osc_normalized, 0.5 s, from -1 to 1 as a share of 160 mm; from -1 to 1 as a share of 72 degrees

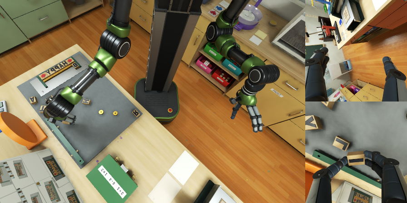R 444 -577 67, 1 0 -100, 12 99 0, 35, tips 0 -26 145, 12 26 147, -12 26 146. L 495 295 251, 77 14 -62, -61 -9 -78, 126, tips 0 75 145, 12 -74 147, -12 -74 147. Base. Camera 679 -203 869, -41 10 -91, 2 99 10

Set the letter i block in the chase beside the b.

[-0.717, -0.091, 0.021, 0.002, 0.006, -0.173, 0.68, 0.000, 0.000, 0.000, 0.000, 0.000, 0.000, 0.000, 0.000, 0.000, 0.000, 0.000, 0.000, 0.000, 0.000, 0.000, -1.00, 0.000, 0.000, 0.000, 0.000, 0.000, 0.000, 0.000, 0.000, 0.000, 0.000, 0.000, 0.000]
